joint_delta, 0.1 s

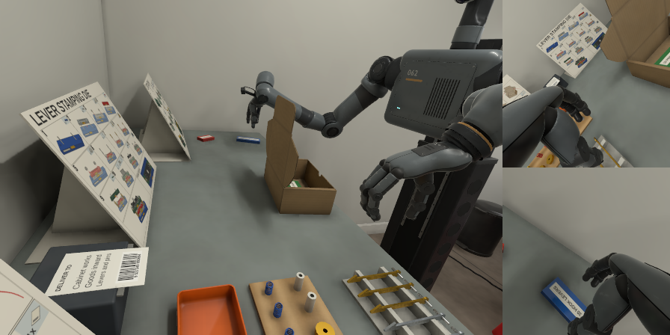R joints 12 29 13 97 -13 -112 79, 460 -556 99, 0 0 -100, -18 -98 0, 68, tips 16 4 124, 27 88 125, 6 89 125, -16 89 121. L joints 2 58 0 129 58 -74 11, 507 293 156, 1 0 -100, -91 42 -1, 57, tips 17 -10 124, 27 -83 125, 6 -83 125, -16 -84 121. Torso joints 642. Base. Camera 898 575 369, -35 -86 -38, -94 33 11

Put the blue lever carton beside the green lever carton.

R535494508409475503576499t501500500i500500500m500500500r500500500 L500500500500500500500501t500499499i500500500m500500500r500500500 B500500500
